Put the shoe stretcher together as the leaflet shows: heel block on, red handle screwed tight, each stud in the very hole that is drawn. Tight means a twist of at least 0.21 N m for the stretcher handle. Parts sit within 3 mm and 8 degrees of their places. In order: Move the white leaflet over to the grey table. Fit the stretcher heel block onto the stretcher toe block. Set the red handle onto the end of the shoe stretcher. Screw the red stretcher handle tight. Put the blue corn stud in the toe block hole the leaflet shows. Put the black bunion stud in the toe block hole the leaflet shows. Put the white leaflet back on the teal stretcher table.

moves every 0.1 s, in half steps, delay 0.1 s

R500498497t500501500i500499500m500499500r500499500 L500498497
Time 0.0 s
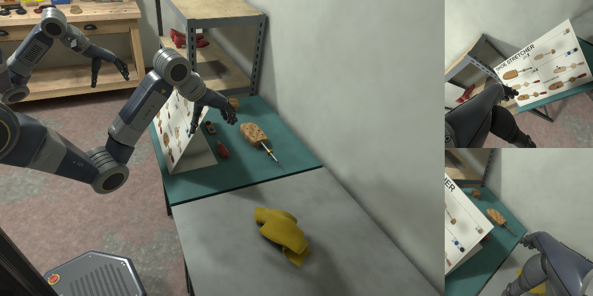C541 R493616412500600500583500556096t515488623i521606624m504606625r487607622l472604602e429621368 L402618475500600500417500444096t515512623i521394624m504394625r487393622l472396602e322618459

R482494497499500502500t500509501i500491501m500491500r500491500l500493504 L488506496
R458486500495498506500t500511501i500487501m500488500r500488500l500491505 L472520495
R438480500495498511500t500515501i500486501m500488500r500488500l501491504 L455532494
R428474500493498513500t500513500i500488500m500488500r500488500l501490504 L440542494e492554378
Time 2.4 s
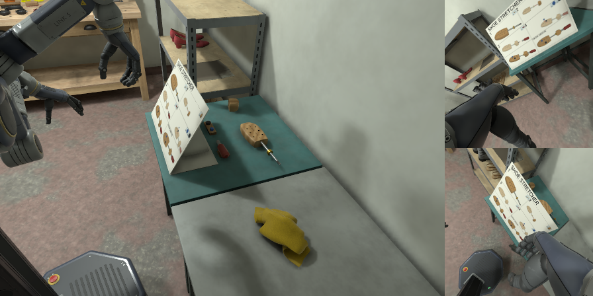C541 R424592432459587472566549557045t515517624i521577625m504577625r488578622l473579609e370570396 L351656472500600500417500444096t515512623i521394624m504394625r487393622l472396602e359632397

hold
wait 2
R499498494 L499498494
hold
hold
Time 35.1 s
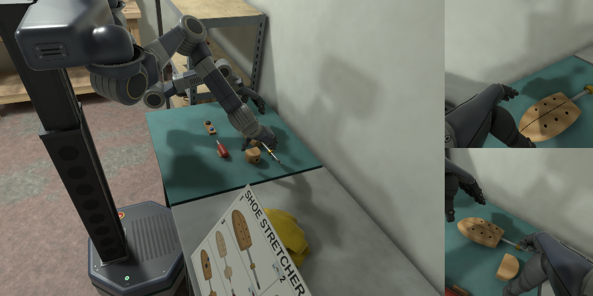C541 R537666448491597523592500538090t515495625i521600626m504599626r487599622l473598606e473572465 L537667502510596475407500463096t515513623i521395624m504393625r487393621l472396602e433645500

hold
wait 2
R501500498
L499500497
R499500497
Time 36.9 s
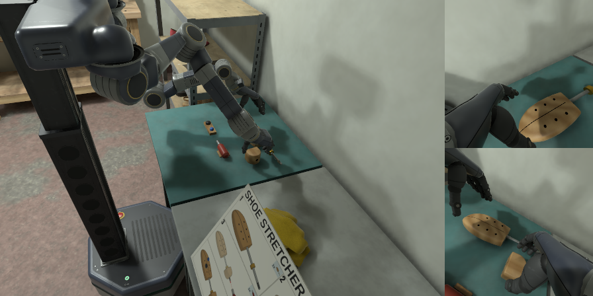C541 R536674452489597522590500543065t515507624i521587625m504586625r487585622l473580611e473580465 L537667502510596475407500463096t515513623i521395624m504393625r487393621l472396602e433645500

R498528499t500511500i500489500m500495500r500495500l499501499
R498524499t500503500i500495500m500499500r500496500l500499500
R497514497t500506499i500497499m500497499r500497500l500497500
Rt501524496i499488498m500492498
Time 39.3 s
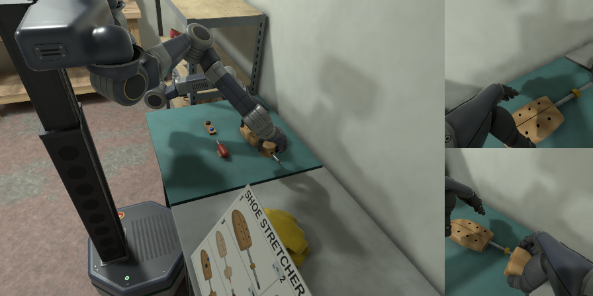C541 R552664441490597523591500541049t515513624i521577625m504578626r487571621l472573609e486579457 L541671488509597476407500464096t515513623i521395624m504393625r487393621l472396602e437644497

R573520447t500524496i499487498m501491498r501499500e563532439
R556522457t500523496m500491498
R534514475t500522496i500488498
R512504492t500523496i500487498
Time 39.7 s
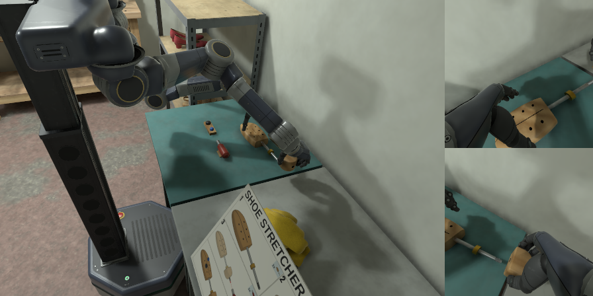C541 R568669429489597523591501541050t515513624i521578626m504578626r488571622l472573609e497585445 L542671487509597476407500464096t515513623i521395624m504393625r487393621l472396602e437644497

Rt501526496i500486498
Rt501528494i499485497m500490497r500498500
hold
hold
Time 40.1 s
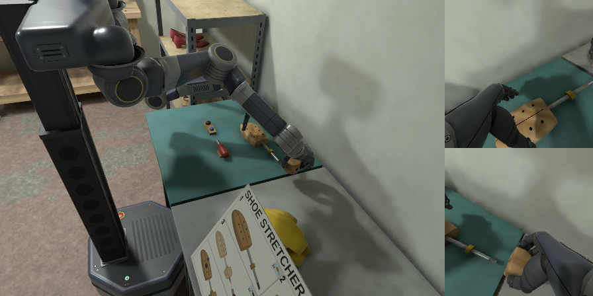C541 R568669429490597523591500541050t515513624i521577625m504578625r487571622l472573609e497585445 L542671487509597476407500464096t515513623i521395624m504393625r487393621l472396602e437644497

Rt501529494r500497499
Ri500484497m501489498
R497498501
Rt501528494
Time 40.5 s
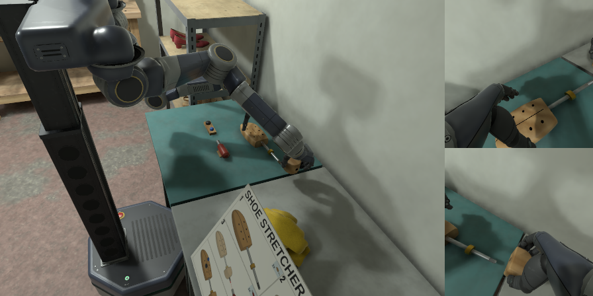C541 R568670429490597523591500541050t515513624i521577625m504578626r487571621l472573609e497585446 L542671487509597476407500464096t515513623i521395624m504393625r487393621l472396602e437644497

hold
hold
Rt501527495i499485498r501498500
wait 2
Rt501526495i499486497m500490497
Rt501525495
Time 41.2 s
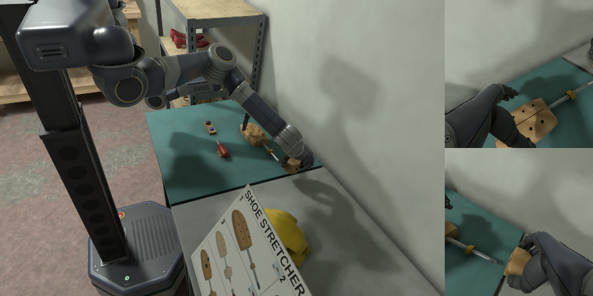C541 R568670430490597523591500541050t515513624i521577626m504578626r488571622l472573609e497585446 L542671487509597476407500464096t515513623i521395624m504393625r487393621l472396602e437644497

Rt501524496i499487498
Rt501526496i500486498
R496516500t501527495 L493514497501498498500
R490536503 L485534494501496498500
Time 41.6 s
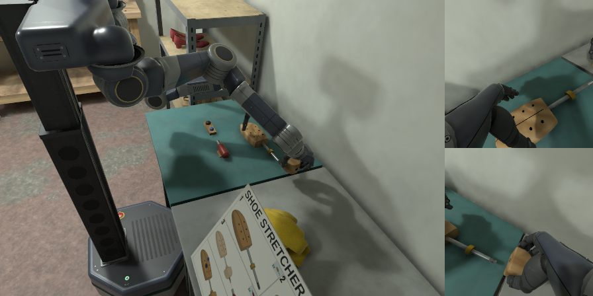C541 R568672430490597523591500541050t515513625i522577626m504578626r488571622l472573609e497586445 L541674487510597476407501463096t515513623i521395624m504393625r487393621l472396602e436644497

R488544508 L487544495500496500500
R488540515e500522496 L494542498
R491526512 L497526501
R496508505 L497508501
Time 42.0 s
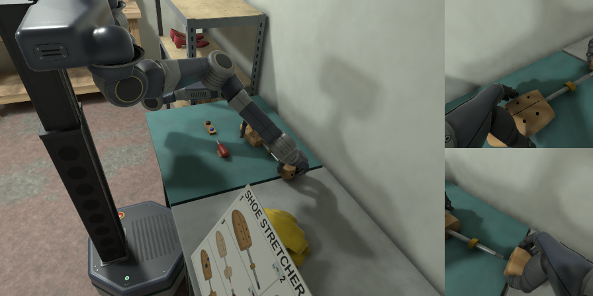C541 R566680432490597523591500541050t515513625i522577626m504578626r488571622l472573609e496591445 L540681486510597476408500462096t515513623i521395624m504393625r487393621l472396602e433646497

L497500501
hold
hold
Lt500488502i500505501m500506500r500506500l500504502
Lt500481502i500512501m500512500r500513500l500509505
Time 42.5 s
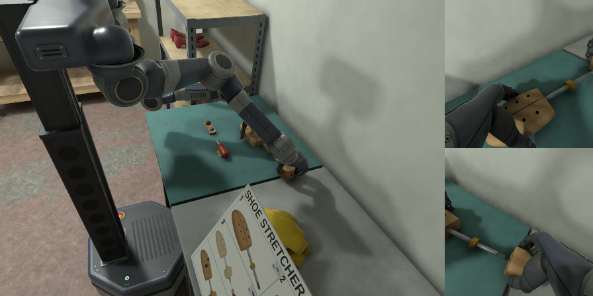C541 R566680432490597523591500541050t515513625i522577626m504578626r488571622l472573609e496591445 L540681487510597476408500462096t515511623i521396625m504394625r488394621l472397603e433646497

Li500513501m500512500l500510505
Lt500487500i500511500m500512500r500512500l500511504
Lt500502500i500499500m500512500r500511500l500509503
Lt501486500i500507501m500502500r500503500l500501500
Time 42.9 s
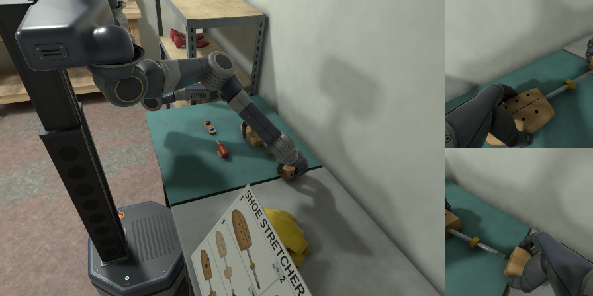C541 R566680432490597523591500541050t515513625i522577626m504578626r488571622l472573609e496591445 L540682487510597476408500462079t515499624i521405625m504406625r488407621l472409608e433646497

Lt501465497i499516501m500504500r500503500l500496499
Lt502446490i499525500m500507500l500497499
Lt503448489i499526499m501511499r501506500
Li499529499m501514499l500503501
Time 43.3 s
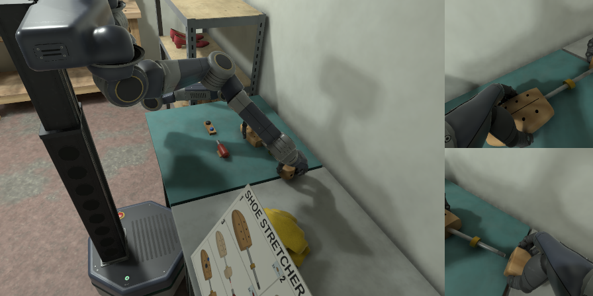C541 R566680432490597523591500541050t515513625i522577626m504578626r488571622l472573609e496591445 L540682487510597476408500462076t515496624i521405625m503406625r487407621l472408608e432646497

Ll500501501
Lt502450489
Ll500502501
hold
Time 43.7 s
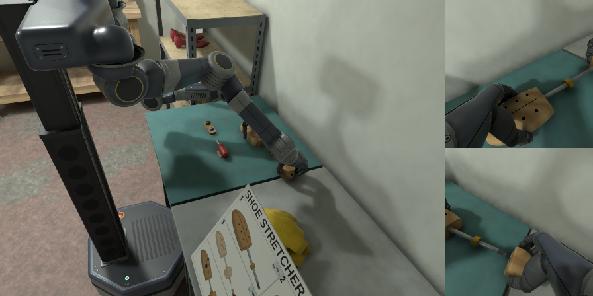C541 R566680432490597523591500541050t515513625i522577626m504578626r488571622l472573609e496591445 L540681487510597476408500462076t516496625i521405625m504406625r487407621l472408608e433646497

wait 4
Rt502528494r500497499 L498496499
Lt501450488l501502501
hold
hold
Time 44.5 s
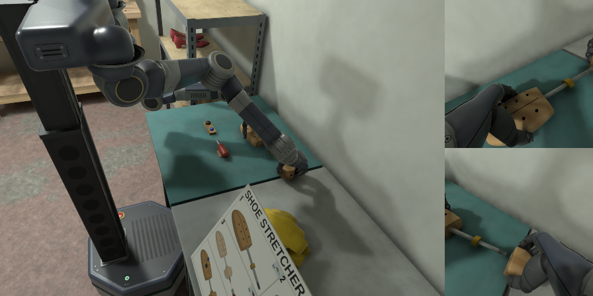C541 R566680432490597523591500541050t516513624i522578626m504578626r487571621l472573609e496591445 L540681486510597476408500462076t516496625i521405625m504406625r487407621l472408608e433646497

R502498507501494498500
R507500516501492498500
R503500514500494500500t501527495i499485497r500498500
R497498507 Lt500451489i500530499r501508501
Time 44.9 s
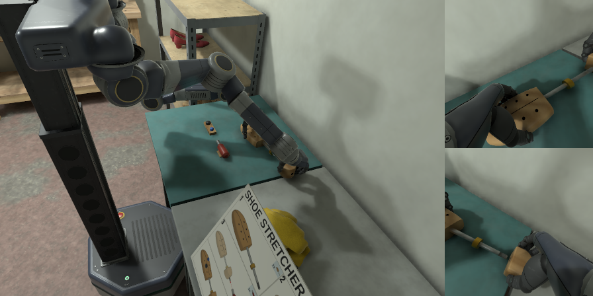C541 R567680434489597522590500544050t516513625i522578626m504578625r487571621l472573609e496592445 L540681486510597476408500462076t516496625i521405625m504406625r487407621l472408608e433646497

R495498507
R495498507
R495498507t500526495 Lr501507500
R493498508
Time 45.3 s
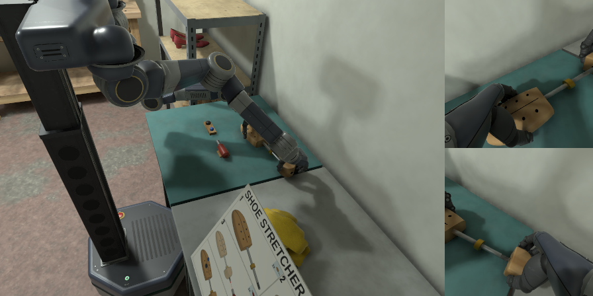C541 R567680436489597522589500545050t516513625i521577626m504578625r487570622l472573609e496592445 L540681486510597476408500462076t516496625i521405625m504406625r488407622l472408608e433646497

R492498510
R491498512
R494498510 L498496499
hold
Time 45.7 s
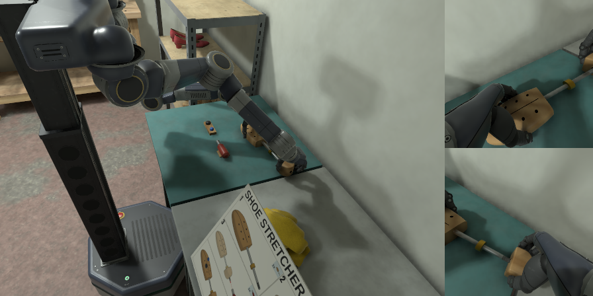C541 R566680437489597522590500544050t513513624i521577625m504578625r487571622l472573609e494591447 L540681487510597477408500461076t514496624i521405625m504406625r488407622l472408608e433646497

Rt503528495 L499496497
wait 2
R497498497500502500500
R500498489t504528495
R501498486501504498500t504529494
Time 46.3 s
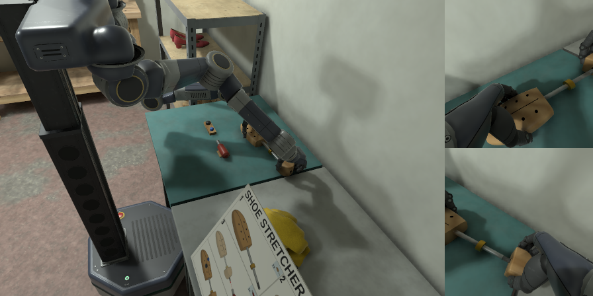C541 R566680436489597522590500544050t515513625i521577625m504578625r487571622l472573609e495592446 L540681487510597476408500462076t514496624i521405625m504406625r488407621l472408608e433646497

R501498487e507498492
R498498493502502501500t502529494e507496492
R497496497e504498495
R496496499500500500500
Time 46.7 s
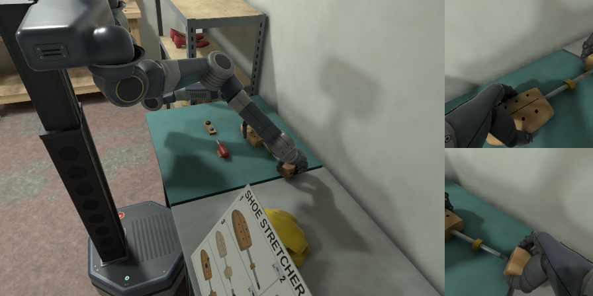C541 R566680434490597523591500542050t516513625i521577625m504578625r487570622l472573609e496591446 L540681487510597476408500462076t514496624i521405625m504406625r488407621l472408608e433646497

R498498499
hold
R495500496
R493500495t500529494i499484497m501490498
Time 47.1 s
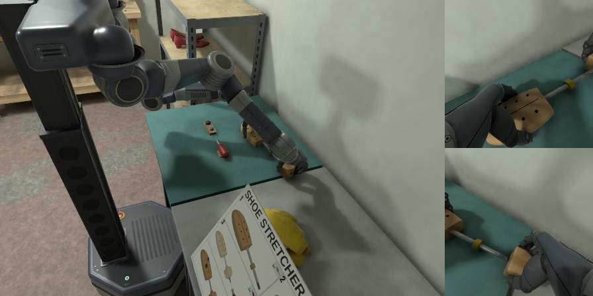C541 R566680434490597523591500542050t516513625i521577625m504578625r487570622l472573609e496591446 L540681487510597476408500462076t514496624i521405625m504406625r488407621l472408608e433646497

R494500498 Lt503450489l500503501
R494500504
hold
R495500507
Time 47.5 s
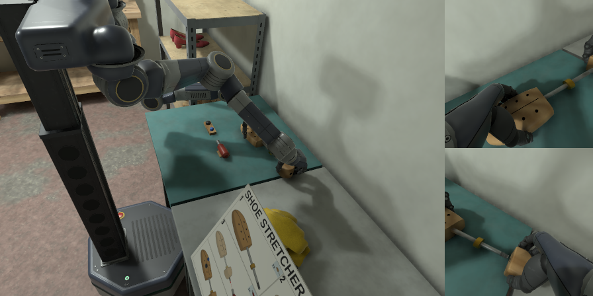C541 R566680434490597523591500542050t515513624i521577625m504578625r487571622l472573609e495591446 L540681487510597476408500462076t515496625i521405625m504406625r488407621l472408608e433646497

R494500509
R491500512
R490500513
R491500512
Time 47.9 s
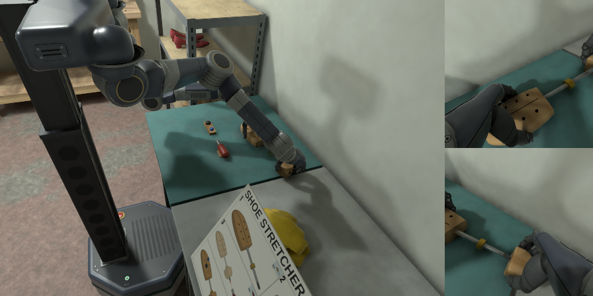C541 R565680436490597522591500542050t515513624i521577625m504578625r487571622l472573609e494591447 L540681487510597476408500462076t515496625i521405625m504406625r488407621l472408608e433646497

R494500510
R494500509500498500500
hold
hold
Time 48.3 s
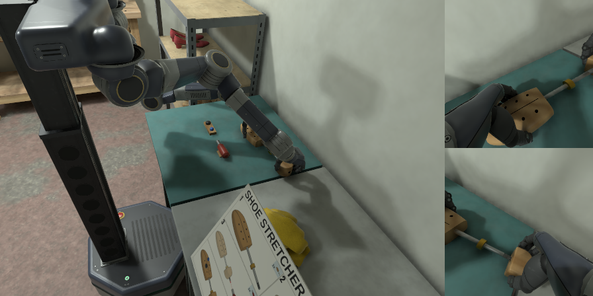C541 R565680436490597522591500542050t514513624i521577625m504578626r487571622l472573609e493591448 L540681487510597476408500462076t515496625i521405625m504406625r488407621l472408608e433646497

R500498500
R505498493
R508498490
R508498490
hold
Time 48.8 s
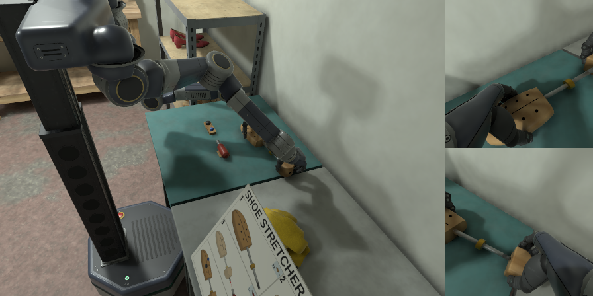C541 R566680435490597522590500543050t515513624i521577625m504578626r487571622l472573609e495592446 L540681487510597476408500462076t515496625i521405625m504406625r488407621l472408608e433646497

hold
hold
R500498496 Li499530499l500501500
R501498496
R499498502e503496497
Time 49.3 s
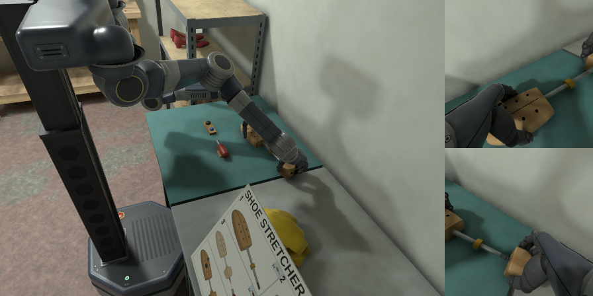C541 R567680434490597522590500543050t515513624i521577625m504578626r487571622l472573609e495592445 L540681487510597476408500462076t515496625i521405625m504406625r488407621l472408608e433646497

R495498507e503494499
R492500510
R491500512
R491498512
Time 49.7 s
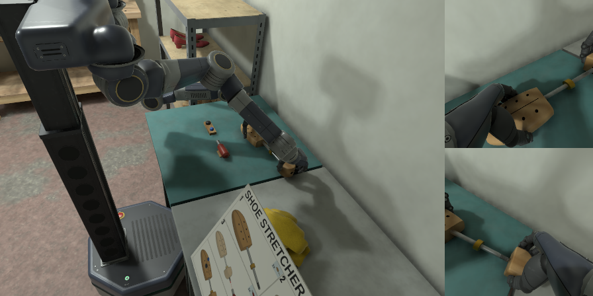C541 R566680436490597522591500543050t515513624i521577625m504578626r487571622l472573609e495591446 L540681487510597476408500462076t515496625i521405625m504406625r488407621l472409608e433645497

R491498512
R494500510502500501500t503528494i500485497r501496499
hold
hold
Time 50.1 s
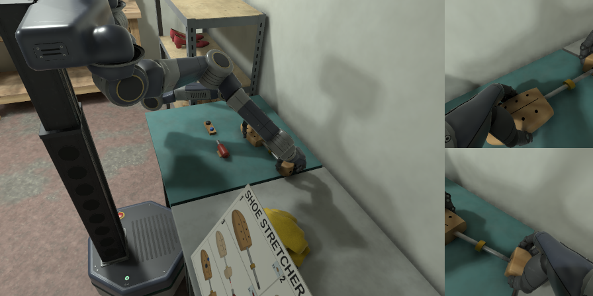C541 R566680437490597522591500542050t513513624i521577625m504578626r487571622l472573609e494591447 L540681487510597476408500462076t514496625i521405625m504406625r488407621l472408608e433645497

R499498497
R500498489500502500500
R501498486
R501496487
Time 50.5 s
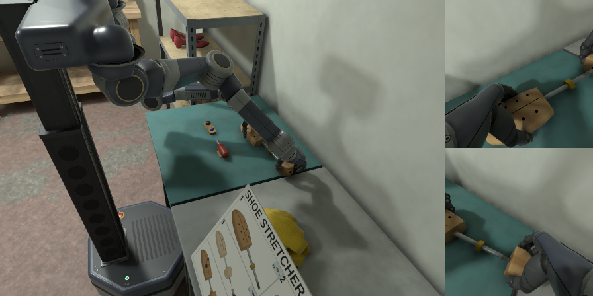C541 R566680435490597522591500541050t516513624i522577625m504578626r488570622l472573609e495591446 L540681487510597476408500462076t515496625i521405625m504406625r488407621l472408608e433645497

R498496493
hold
R498498499
hold
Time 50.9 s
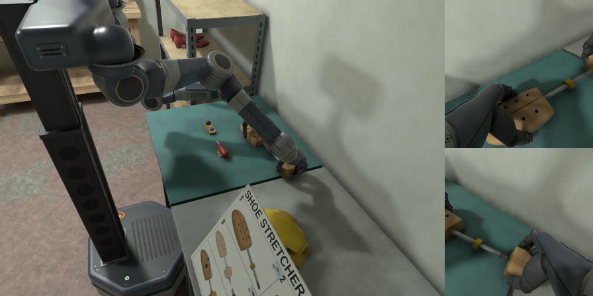C541 R566680434490597522591500541050t516513624i522577625m504578626r488570622l472573609e495591446 L540681487510597476408500462076t515496625i521405625m504406625r488407621l472408608e433645497

hold
R499500497502500501500
R499502497502498501500
R497502501
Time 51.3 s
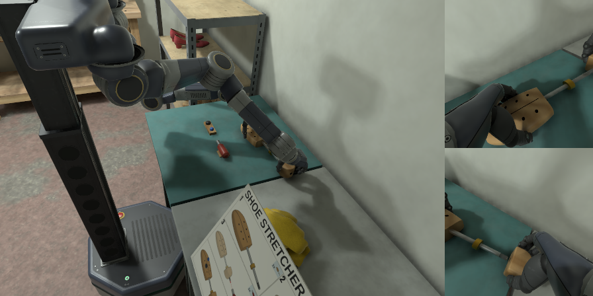C541 R566680434489597523591500542050t516513624i522577625m504578625r488570621l472573609e496592445 L540681487510597476408500462076t515496625i521405625m504406625r488407621l472408608e433645497

R493502506
R492500510
R491500512
R490502513
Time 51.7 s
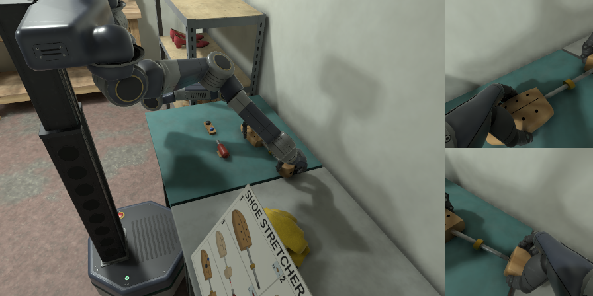C541 R566680435490597523591500542050t516513624i522577625m504577625r488570621l472573609e495591446 L540681487510597476408500462076t515496625i521405625m504406625r488407621l472408608e433645497

R490500513
hold
R496502505
hold
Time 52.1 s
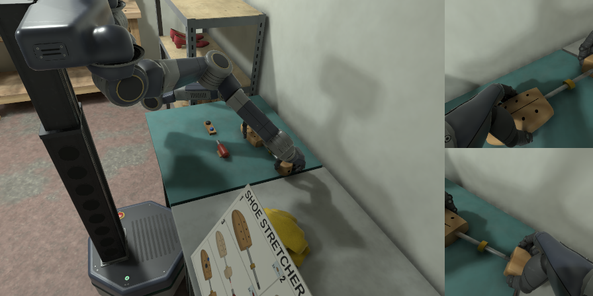C541 R565680437490597523591500542050t516513624i522577625m504577625r488570621l472573609e494591448 L540681487510597476408500462076t515496625i521405625m504406625r488407621l472408608e433645497

hold
R487500523e491492512
R475498546e479488526
R471500557e470492531
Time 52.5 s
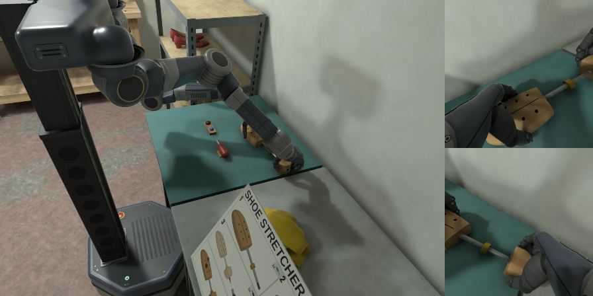C541 R562680444489597523591500542050t516513624i522577625m504577625r488570621l472573609e491590451 L540681487510597476408500462076t515496625i521405625m504406625r488407621l472408608e433646497

R471500557e469494531
R476500544t500528495r500498499e473496524
R484500528e487498512
R491500512
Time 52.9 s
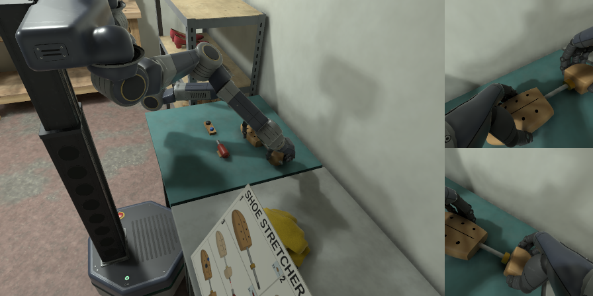C541 R558680452490597523591500542050t516513624i521577625m504577625r487570621l472573609e485588456 L540681487510597476408500462076t515496625i521405625m504406625r488407621l472408608e433646497

hold
Li498530498m502515498r500507500l501500500
hold
R498498499500500500500
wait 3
Rt501524496i499488498m500492498r501498500
Rt500510499i500495499m500496499r500499500
Rt500499500i500501500m500501500r500501500
Rt500498500i500502500m500502500r500502500l500502500
Rt500497500i500503500m500503500r500503500l500504500
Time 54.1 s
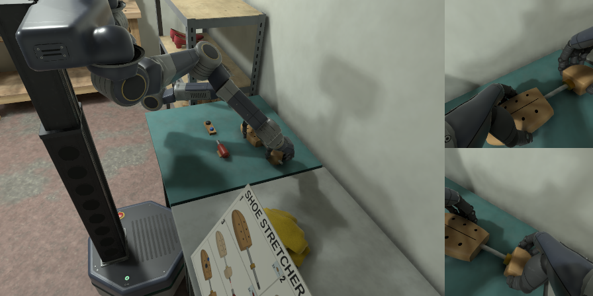C541 R558680452489597523591500542054t515510625i521579625m504579625r487572621l472574609e485588456 L540681487510597476408500462076t515496625i521405625m504406625r487407621l473408608e433646497

Rt500497500i500504500m500504500r500504500l500505500 Lt504450489i499530499m501514499r501508501l499501501
Rt500495500i500506500m500506500r500513500l500513500
Rt500498500
Lr501507500l500503501
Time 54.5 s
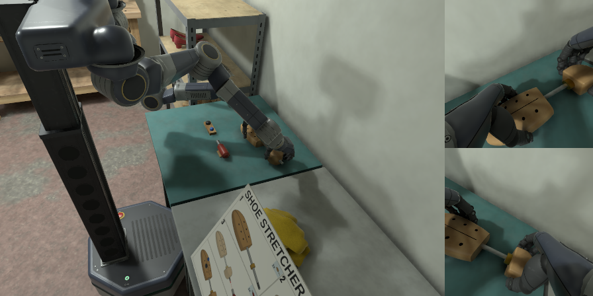C541 R558680452489597523591500542064t515507625i521585625m504585625r487584621l472587609e485588456 L540681487510597476408500462076t516496625i521405625m504406625r487407622l472408608e433646497

Rt500501500 Ll500501500
Rt500501500 Ll500502501
Rt500501500
R498496499 Lt502450488i499531499l500499500
R497476501 Ll501502501
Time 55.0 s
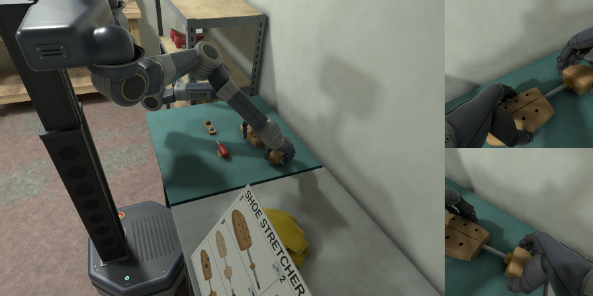C541 R558680452489597523591500542063t515508624i521585625m504586625r487585621l472588609e485588456 L540681487510597476408500462076t516496625i521405625m504406625r487407622l472408608e433646497

R495450502 Ll501501500
R479436505499498497500e479454522 Lt501451489i499530499
R460432508495498496500
R436452515491498496500 Lt501453490i499529499
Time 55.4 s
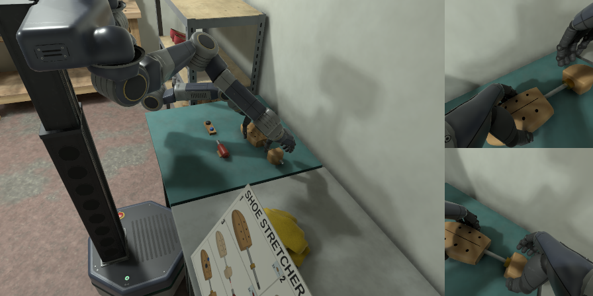C541 R552666453492598520590499543063t515508624i521585625m504586625r487585621l472588609e480579461 L540681487510597476408500462076t516496625i521405625m504406625r488407621l473408608e433646497

R417482521487498495500 Lt501455491m501513499
R407498523483498493500e405490544
R403502522483498493500e398488535
R403504522486496492500e397490526
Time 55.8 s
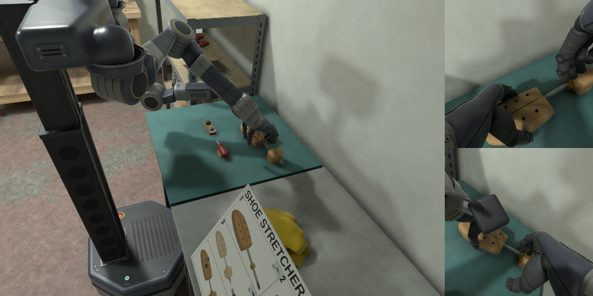C541 R532666458497600509590499544063t515508624i521585625m504586625r487585621l472588609e458576471 L540681487510597476408500462076t516496625i521405625m504406625r488407621l473408608e433645497

R406506521486496492500 Lt501454490
R408512521489498496500 Lt501451489i499530499m501514499l499500500
R410522520493500497500
R423526515494500498500
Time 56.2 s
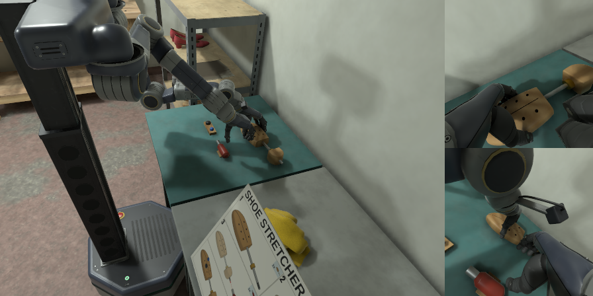C541 R514668462501600502589499545063t515508624i521585625m504586625r487585621l472588609e433576473 L540681487510597476408500462076t515496625i521405625m504406625r488407621l472408608e433645497

R442526511 Lt501453490
R467518506
R488506502
Lt500454490i499529499m501513499l501501501
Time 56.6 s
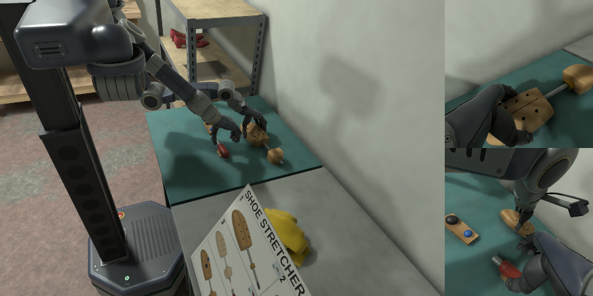C541 R506672464501600500589499545063t515508624i521585625m504586625r487585621l472588609e424579471 L540681487510597476408500462076t515496625i521405625m504406625r488407621l472408608e433645497

hold
R497500497t500502500i500497500m500497500r500497500l500498500
R494514493499502502500t500505500i500495500m500495500r500495500l500495500
R489534489499504502500i500495500m500495500r500495500 Lt501454491i499528499l500503501
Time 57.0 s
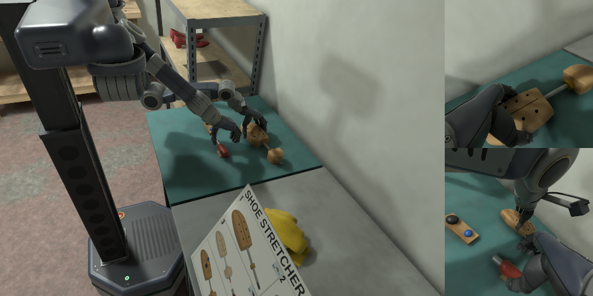C541 R506674463500600500589500545059t515509625i521583625m504583625r487583621l472585609e425580471 L540681487510597476408500462076t515496624i521405625m504406625r488407621l472408608e433645497

R493536491t500504500i500495500m500495500r500495500l500496500 Lt501456492i499527500r501506500
R495528496502502501500t500504500i500495500m500495500r500495500l500496500 Lt501457492m501512499
R496524499t500504500i500495500m500495500r500495500l500496500 Lt501455491l500502501
R498522499500500500500t500504500i500495500m500495500r500495500l500496500 Lt501454491i499528499m501513499
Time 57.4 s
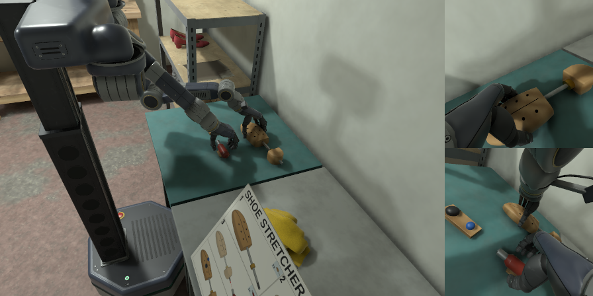C541 R505682462499600500590501543046t515515625i521576625m504576625r487576621l472579609e424587471 L540681487510597476408500462076t515496624i521405625m504406625r488407621l472408608e433645497

R498514499t500504500i500495500m500495500r500495500l500496500
Rt500504500i500495500m500495500r500495500l500495500
Rt500504500i500495500m500495500r500495500l500495500
Rt500505500i500495500m500499500r500496500l500495500
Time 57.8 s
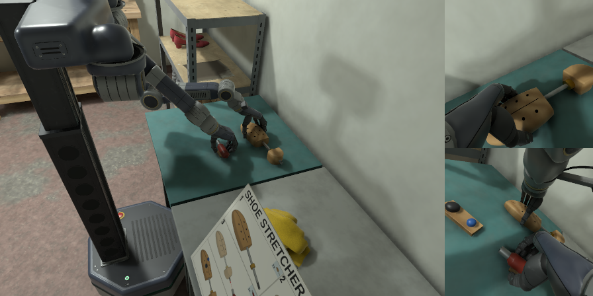C541 R505683462499600500590500543038t515519625i521571625m504572626r487571621l472574609e424588470 L540681487510597476408500462076t515497624i521405625m504406625r488407621l472408608e433645497

Rt500505500i500495500r500496500l500495500
Rt499505500i500495500r500496500l500495500
Rt499505500i499500500r500496500l500495500
Rt500505500r500496500l501495500
